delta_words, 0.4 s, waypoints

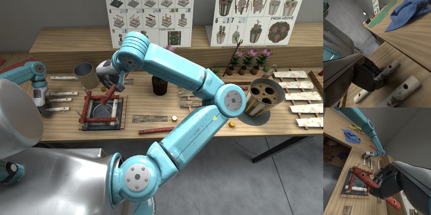R -175 474 369, -3 100 2, -89 -4 45, 16, tips 15 31 124, 21 61 126, 4 62 125. L -608 771 449, 1 100 -4, -6 4 100, 16, tips 15 -32 124, 21 -63 125, 4 -62 125. Base. Camera 787, 0 86 51, 100 1 0

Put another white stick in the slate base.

R left 69 down 142 away 42 ccw 28 tipleft 1 close 14t501511497i500493498m500497499 L right 0 close 15t501490498i499506499m500505498 B500500500
